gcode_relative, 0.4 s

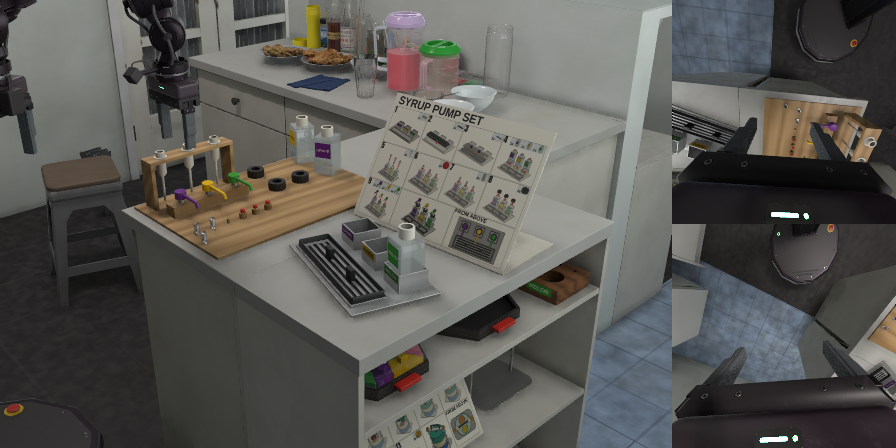R 400 -189 350, 0 0 -100, 0 100 0, 110. L 488 196 264, 0 0 -100, -87 50 0, 76. Base. Camera 1249 -1136 783, -28 86 -43, 95 30 -1

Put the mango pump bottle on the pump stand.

T1 G91 G1 X0.4 Y0.6 Z-0.1
T2 G91 G1 X0.1 Y0.7 Z-0.2
M100 (base) -69.0 30.0 0.2
